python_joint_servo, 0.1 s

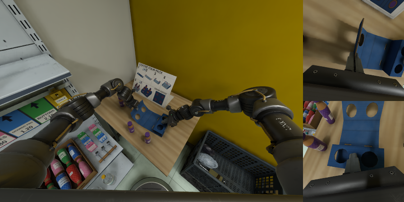R joints 79 28 -123 91 -15 2 -109, 535 -80 68, 13 61 -78, 98 -20 1, 0. L joints 64 16 -65 55 -72 -21 -93, 646 133 87, 15 -26 -95, -49 -86 15, 2. Torso joints 885. Base. Head 1 47. Camera 128 1 731, 69 1 -73, 2 -100 0
right.servo_j([1.378, 0.483, -2.144, 1.581, -0.264, 0.027, -1.899])
right.gripper.move(0.000)
left.servo_j([1.116, 0.279, -1.134, 0.962, -1.254, -0.370, -1.623])
left.gripper.move(0.002)
torso.move(0.885)
base.move(0.000, 0.000, 0.000)
head.move(0.018, 0.817)

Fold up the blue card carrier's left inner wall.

right.servo_j([1.369, 0.473, -2.147, 1.564, -0.267, 0.031, -1.898])
left.servo_j([1.107, 0.256, -1.217, 0.991, -1.193, -0.523, -1.610])
left.gripper.move(0.000)
